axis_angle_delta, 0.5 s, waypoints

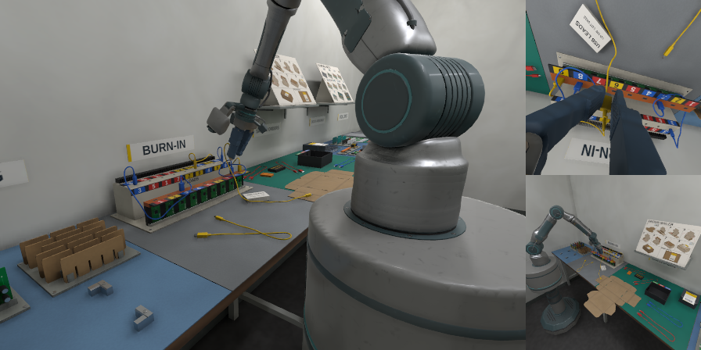R 610 -280 984, 38 4 -92, 1 100 5, 14. Base. Camera -19 468 1177, 54 -80 -27, -83 -56 0

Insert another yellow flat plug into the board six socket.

position: 6.0 2.4 -5.6; rotation: 0.02 -0.18 0.98 7.8; gripper: 0.0
base: 0.0 0.0 0.0
